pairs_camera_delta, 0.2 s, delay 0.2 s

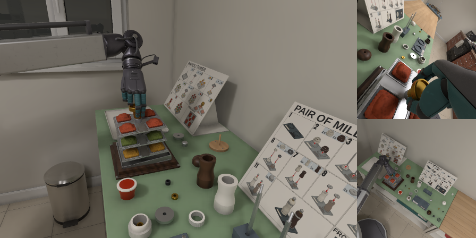R -133 -30 734, -7 90 43, 27 44 -86, 32, tips 17 30 121, 24 77 123, 7 77 122, -8 29 64, -17 31 56. Base. Camera 452, 4 -92 -40

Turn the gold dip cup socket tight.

position x=-2 y=+0 z=+2 rotation rx=-0.7 ry=+8.3 rz=+4.7 grip=-15 thumb thumb_x=-3 thumb_y=+9 thumb_z=-2 index index_x=-2 index_y=-7 index_z=+0 middle middle_x=-2 middle_y=-10 middle_z=-2 ring ring_x=+0 ring_y=+0 ring_z=-1 little little_x=+0 little_y=+0 little_z=+1
